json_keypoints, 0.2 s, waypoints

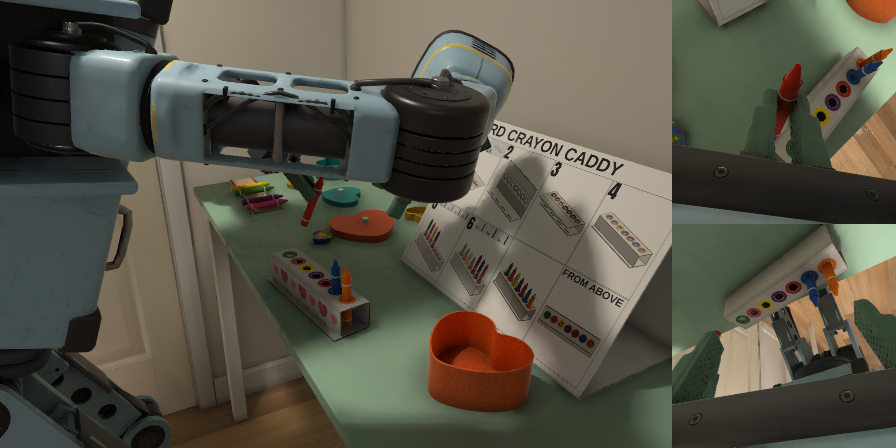R 459 -195 193, -42 20 -88, -42 -91 -1, 110. L 416 -28 150, 30 -65 -70, -81 -56 17, 13. Base. Camera -2 -818 500, 46 78 -42, 86 -52 -2
{"right": {"points": [510.1, -219.1, 298.7, 486.5, -135.9, 193.1, 432.4, -254.1, 192.1]}, "left": {"points": [379.7, 49.9, 234.6, 402.6, -36.8, 153.2, 429.2, -18.5, 147.8]}, "base": [0.0, 0.0, 0.000]}

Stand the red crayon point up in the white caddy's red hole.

{"right": {"points": [510.1, -219.2, 298.8, 486.4, -135.9, 193.2, 432.3, -254.1, 192.2]}, "left": {"points": [353.3, 13.6, 218.4, 380.4, -80.8, 148.0, 405.4, -66.7, 144.6]}, "base": [0.1, 0.0, 0.000]}
